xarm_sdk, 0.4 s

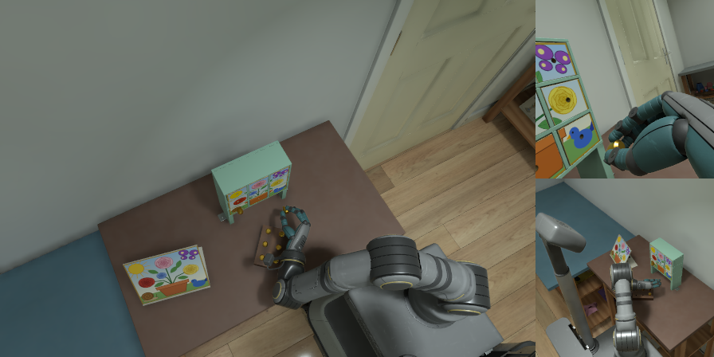R 420 237 97, 94 0 -34, 9 -96 26, 7, tips 13 29 105, 20 48 105, 5 50 106. Base. Camera 144 461 1098, 35 -20 -91, -46 -89 2
arm.set_servo_cartesian([420.4, 237.4, 96.9, 142.1, -64.9, 40.4])
arm.set_gripper_position(71)
arm.move_thumb(13.2, 29.4, 105.0)
arm.move_index(20.3, 47.6, 105.2)
arm.move_middle(5.2, 49.9, 106.2)
base.move(0.0, 0.0, 0.0)

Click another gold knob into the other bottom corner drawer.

arm.set_servo_cartesian([452.1, 229.5, 102.7, 92.3, -74.6, 88.2])
arm.set_gripper_position(0)
arm.move_thumb(14.2, 41.8, 100.9)
arm.move_index(19.2, 42.9, 103.6)
arm.move_middle(4.7, 42.6, 103.1)
